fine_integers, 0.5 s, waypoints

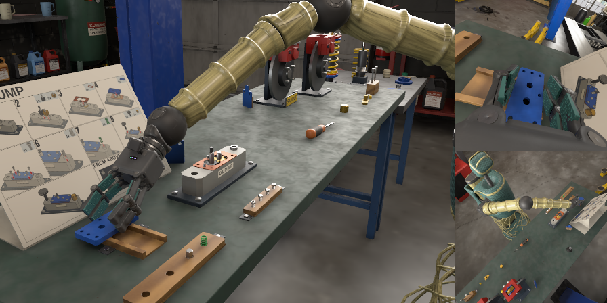R 816 496 44, 12 84 -53, 99 -14 0, 57. Camera 326 1094 453, 35 -87 -36, -93 -38 0
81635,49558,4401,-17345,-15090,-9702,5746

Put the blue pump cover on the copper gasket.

81360,48799,6692,-17349,-15088,-9705,4846
